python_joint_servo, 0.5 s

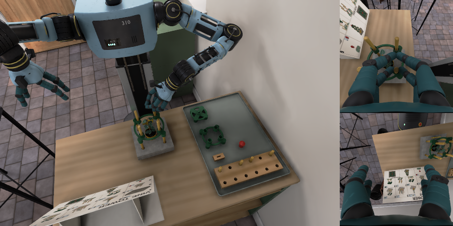R joints 125 53 -97 97 114 -108 -43, 443 -250 446, 0 0 -100, 0 100 0, 112, tips 19 -66 131, 19 66 131, -19 66 131, -19 -66 131. L joints 41 65 -53 130 91 -55 59, 378 78 223, 8 -69 -71, -99 -13 1, 0, tips 19 6 130, 19 -7 131, -19 -12 131, -19 12 131. Torso joints 770. Base. Camera 960 114 951, -59 4 -81, 16 99 -6
right.servo_j([2.174, 0.930, -1.685, 1.696, 1.983, -1.889, -0.759])
right.gripper.move(0.112)
right.move_thumb(0.019, -0.066, 0.131)
right.move_index(0.019, 0.066, 0.131)
right.move_middle(-0.019, 0.066, 0.131)
right.move_ring(-0.019, -0.066, 0.131)
left.servo_j([0.710, 1.126, -0.929, 2.265, 1.583, -0.969, 1.034])
left.gripper.move(0.000)
left.move_thumb(0.019, 0.006, 0.130)
left.move_index(0.019, -0.007, 0.131)
left.move_middle(-0.019, -0.012, 0.131)
left.move_ring(-0.019, 0.012, 0.131)
torso.move(0.770)
base.move(0.000, 0.000, 0.000)

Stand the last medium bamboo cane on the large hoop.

left.servo_j([0.711, 1.129, -0.926, 2.268, 1.583, -0.970, 1.037])
left.gripper.move(0.017)
left.move_thumb(0.019, 0.019, 0.131)
left.move_index(0.019, -0.018, 0.132)
left.move_middle(-0.019, -0.019, 0.131)
left.move_ring(-0.019, 0.018, 0.131)
